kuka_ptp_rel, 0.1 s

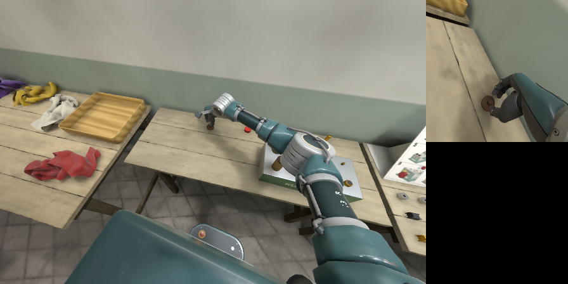R joints 69 -2 -87 61 55 -48 25, 602 227 51, 0 1 -100, 71 71 1, 24, tips 15 27 124, 24 66 125, 6 67 125, -10 40 66, -21 39 59. Torso joints 708. Base. Camera 122 26 618, 53 21 -82, 36 -93 0

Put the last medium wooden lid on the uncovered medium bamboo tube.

PTP_REL {A1 -0.25, A2 -0.12, A3 -0.08, A4 -0.32, A5 -0.13, A6 0.27, A7 -0.09}
GRIP(24.7)
